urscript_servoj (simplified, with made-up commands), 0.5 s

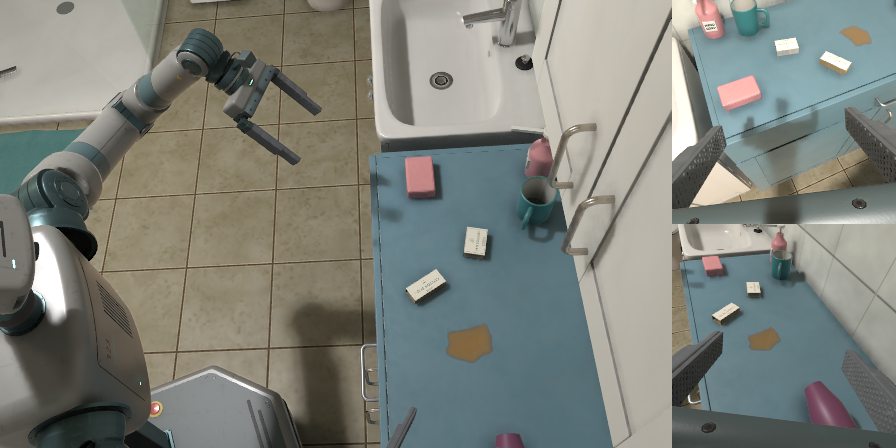R joints 24 38 20 126 79 -96 170, 568 -332 1114, 62 59 -51, 68 -73 -2, 128. L joints 24 54 6 129 -100 89 6, 550 332 1089, 55 -48 -69, -60 -80 8, 128. Torso joints 732. Camera 419 -507 2156, 10 50 -86, 93 -35 -9
right: servoj([0.4231, 0.6577, 0.3491, 2.1966, 1.3821, -1.6739, 2.9585])
right: rq_move(0)
left: servoj([0.4235, 0.9406, 0.0978, 2.2439, -1.7397, 1.5484, 0.1001])
left: rq_move(0)
set_torso([0.732])

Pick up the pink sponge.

right: servoj([0.4221, 0.6581, 0.3516, 2.1977, 1.3849, -1.6742, 2.9587])
left: servoj([0.6945, 0.7617, -0.3040, 1.9553, -2.0652, 1.6069, 0.1333])
